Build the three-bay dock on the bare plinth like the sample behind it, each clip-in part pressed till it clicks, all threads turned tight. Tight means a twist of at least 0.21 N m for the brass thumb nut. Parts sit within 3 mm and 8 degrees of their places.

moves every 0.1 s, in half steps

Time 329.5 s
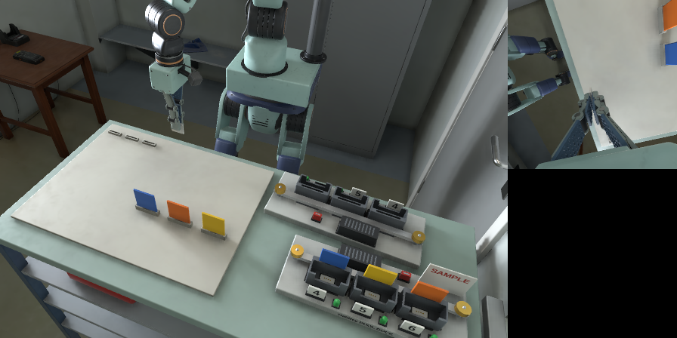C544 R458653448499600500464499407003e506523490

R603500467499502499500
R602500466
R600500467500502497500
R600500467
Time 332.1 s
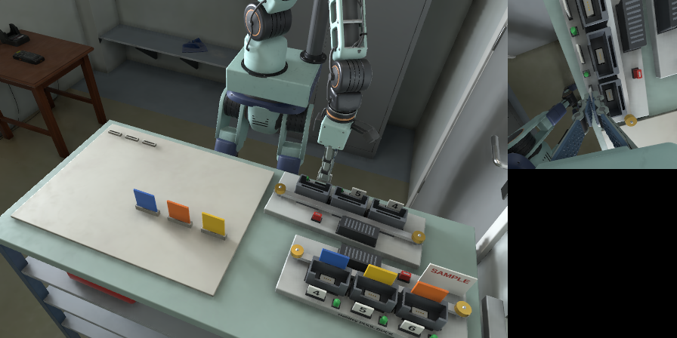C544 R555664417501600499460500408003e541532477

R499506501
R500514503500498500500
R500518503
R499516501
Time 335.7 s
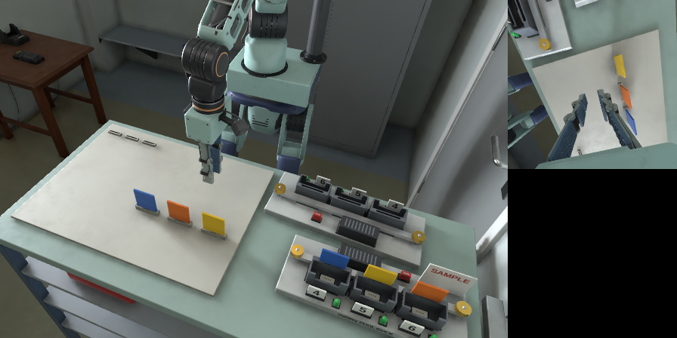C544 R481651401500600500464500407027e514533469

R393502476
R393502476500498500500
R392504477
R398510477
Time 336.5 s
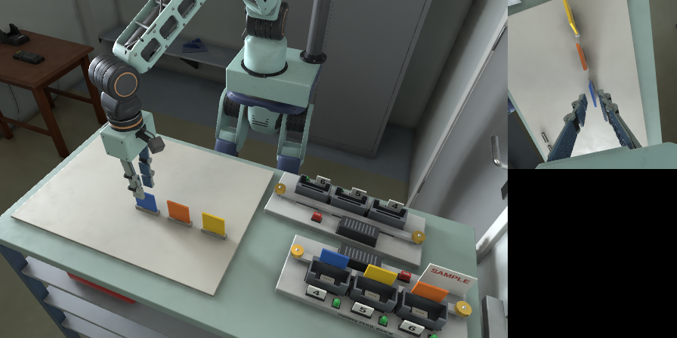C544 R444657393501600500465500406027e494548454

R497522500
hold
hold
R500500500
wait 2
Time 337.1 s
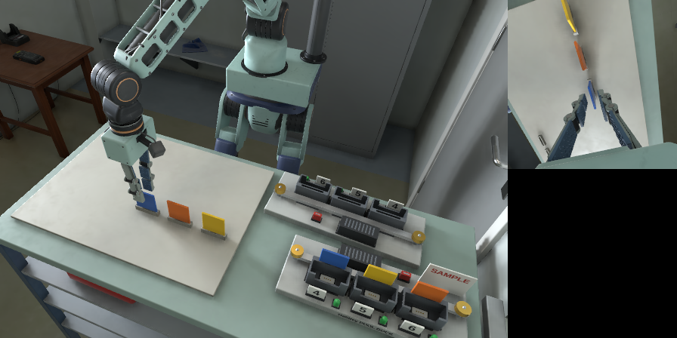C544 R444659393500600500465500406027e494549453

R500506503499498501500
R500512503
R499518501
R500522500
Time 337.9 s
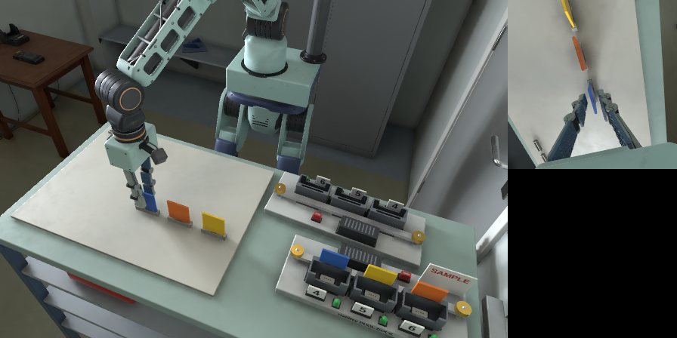C544 R444665393499600499465499406027e493550452

R500498500500500500473
hold
R500500500
hold
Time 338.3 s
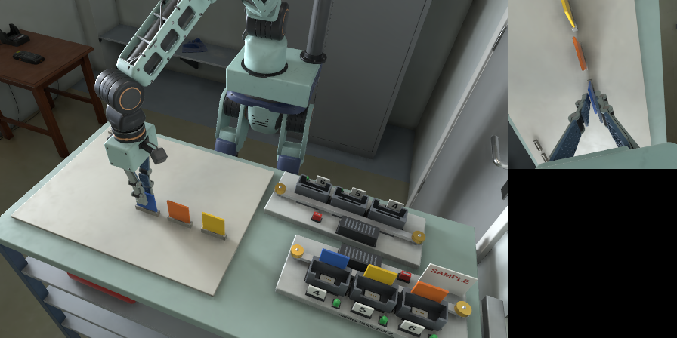C544 R444664393499600499465499406007e493550452

hold
hold
hold
hold
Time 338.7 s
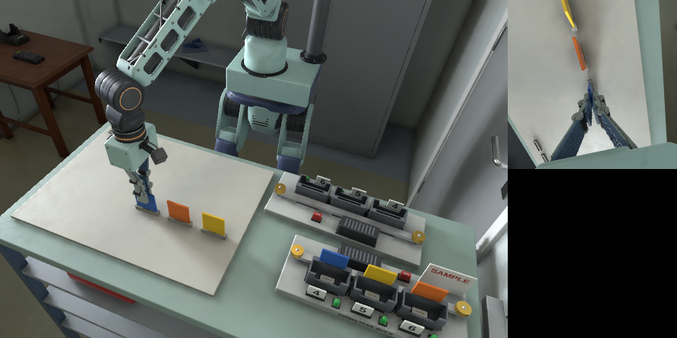C544 R444664393499600499465499406004e493550452

R500486500
R500466500
R500438500
R501420499
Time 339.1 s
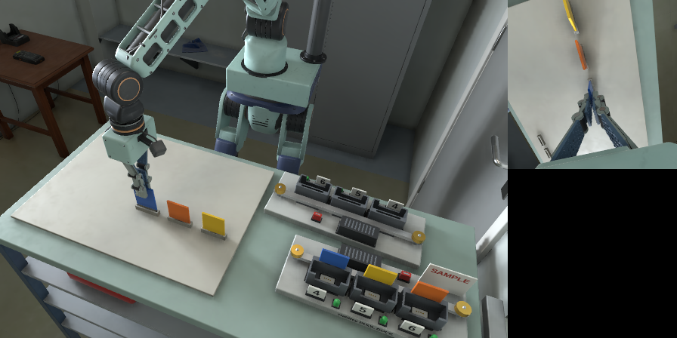C544 R444658393499600499465499406004e494547455

R509408498
R526412498
R560438497
R589468496
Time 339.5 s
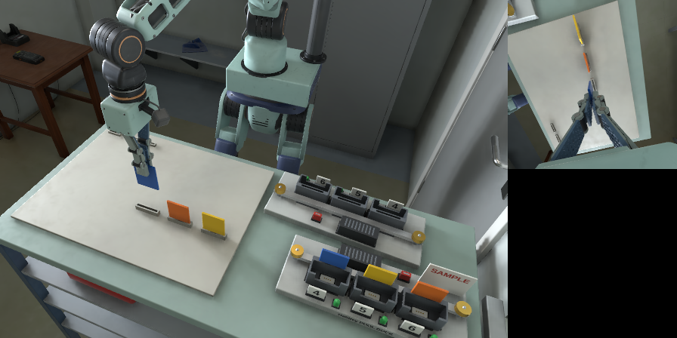C544 R450640393500600498465498406004e499540461

R604488494
R605494493501502499500
R606498494
R605498496
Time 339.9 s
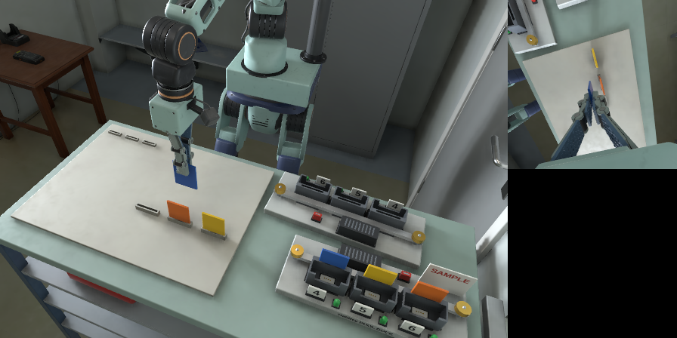C544 R473638392500600499465499406004e510535465

R606498494
R606500494
R606502494500502500500
R605500493
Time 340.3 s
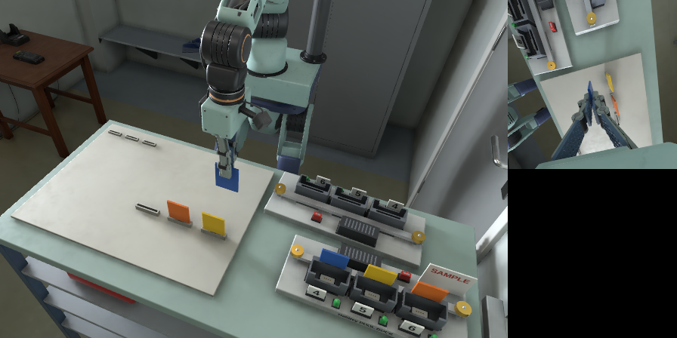C544 R496638391499600499464499407004e519533469

R604500494501502499500
R605500493
R605500493
R608500496499502499500
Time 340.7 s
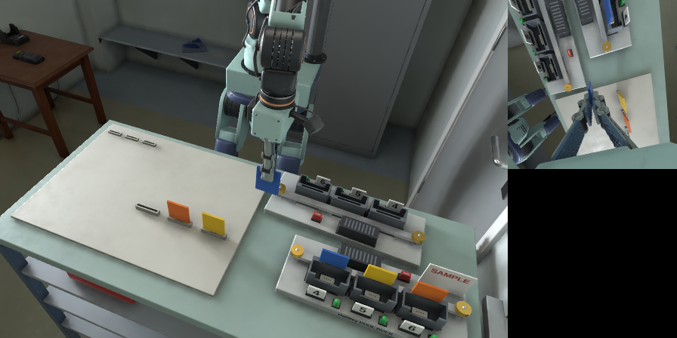C544 R519638390500600500463500407004e527533470

R608500496
R606500494
R605500493
R605500493501502499500
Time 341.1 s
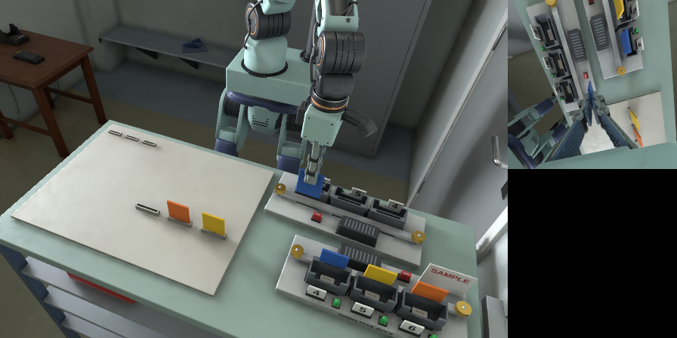C544 R542638389500600499462499407004e535534470

R606500494
R605502493
R605504493499500499500
R606506494499502499500
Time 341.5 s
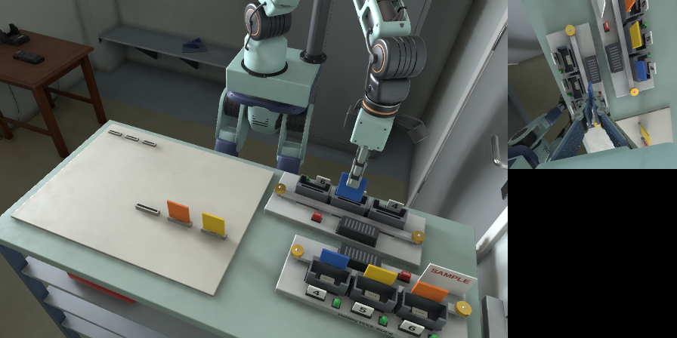C544 R565638387500600500461500408004e544539467

R602512496
R594518495
R572526496
R551532496
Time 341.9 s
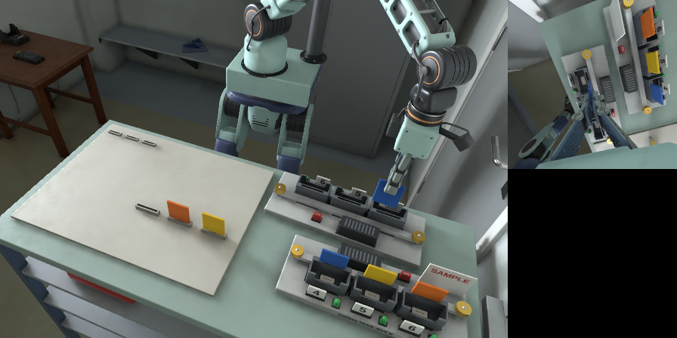C544 R585642387500600500460500408004e553546464

R527530497
R510524499
hold
R500504500
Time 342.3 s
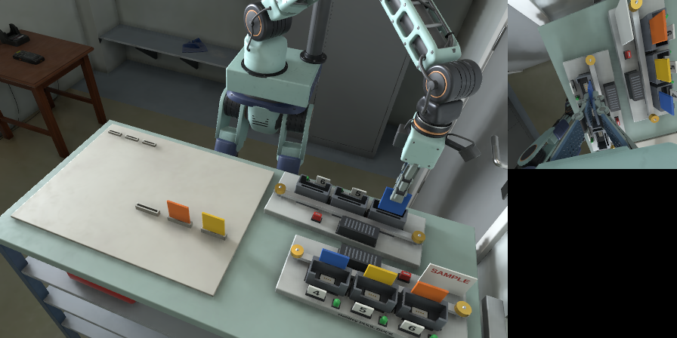C544 R589647387501600500460500408004e555549463

hold
hold
hold
R500504500
R501510501500502503500
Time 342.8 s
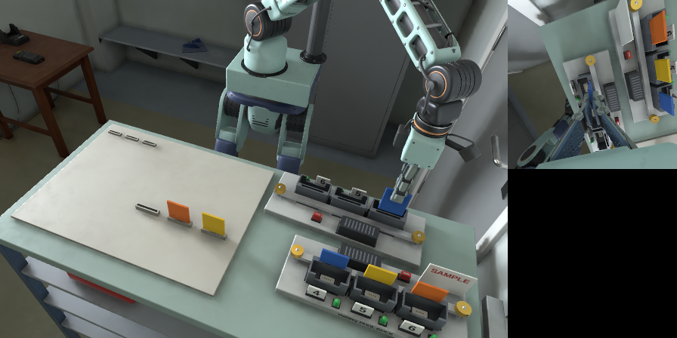C544 R589648386501600500461500408004e555549463

R501514501
R500514500
R497514500
R499512501
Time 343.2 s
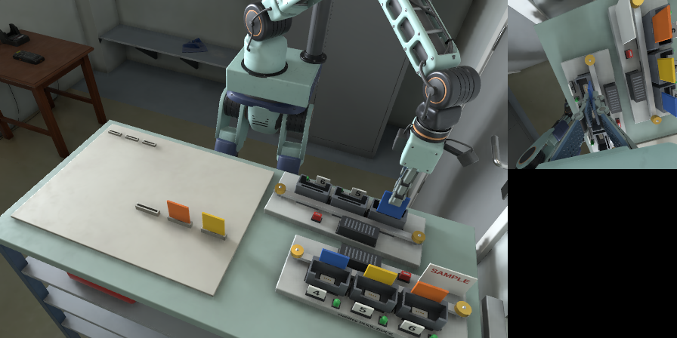C544 R589651386500600500460500408004e556550462

hold
R500502500
hold
hold
R500510500
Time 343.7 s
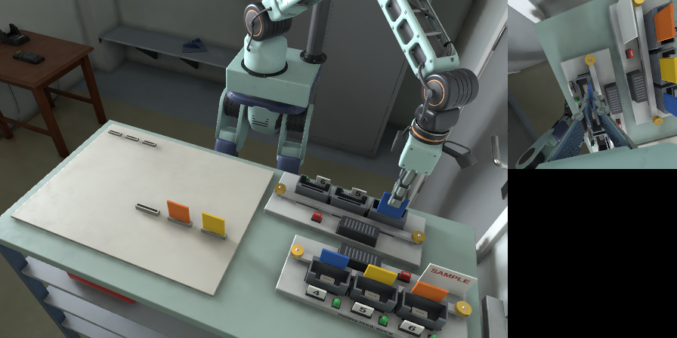C544 R589652387500600499460499408004e557550462

R500520500
R500526500
R500524500
R500522500
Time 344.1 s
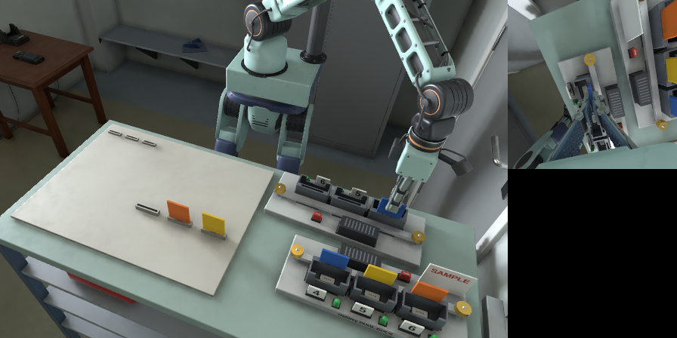C544 R589657387500600500460500408004e557552461

R500518500
hold
hold
R500504500500500500510
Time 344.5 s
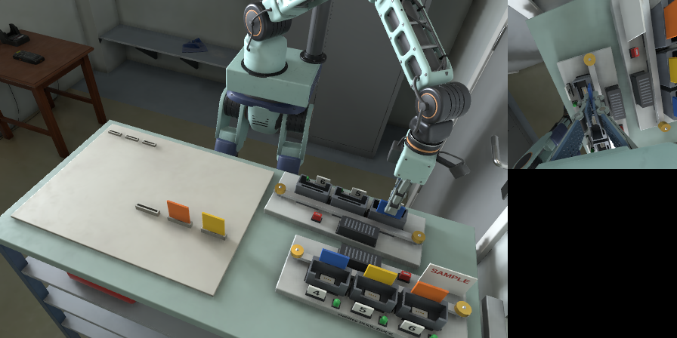C544 R589658387500600499460499408004e558553461

R500504500500500500508
hold
hold
R500496500
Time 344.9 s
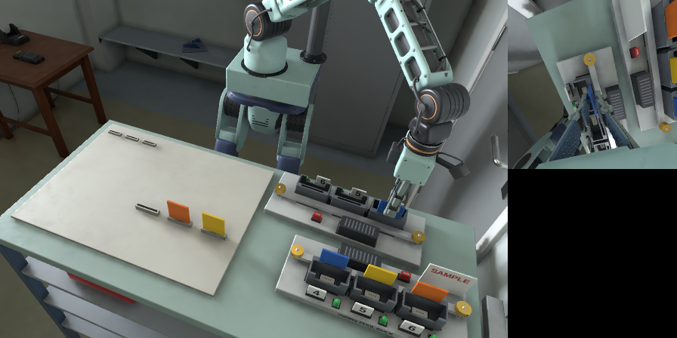C544 R589659387500600499460500408014e558553461

R501482499
R499466499
R483446499
R460438498
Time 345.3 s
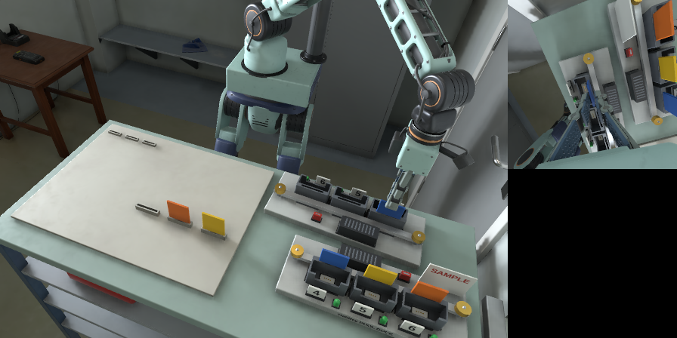C544 R587650386500600499460499408014e556550462

R427450494
R401474490500498500513
R389490491
R386496491501498499500
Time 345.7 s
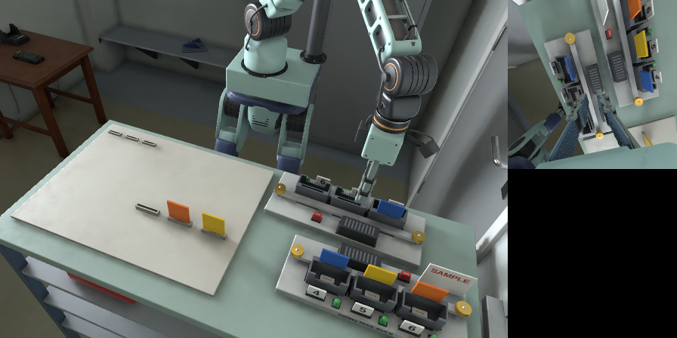C544 R566645384500600499461499408026e547543464

R387498493
R389500491501498501500
R389500491
R389500491500496500500
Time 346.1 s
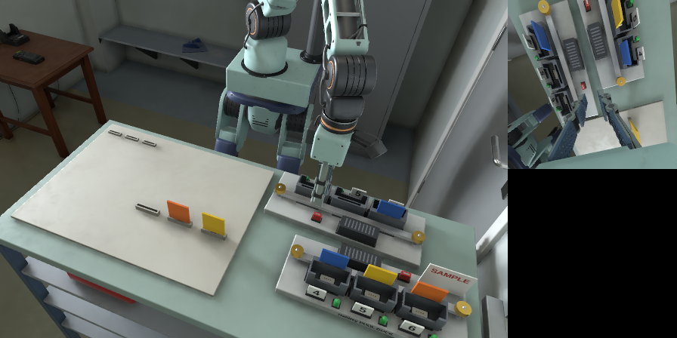C544 R541645382501600499462500407027e536540463

R387500490
R389500491
R389500491500498503500
R389502491
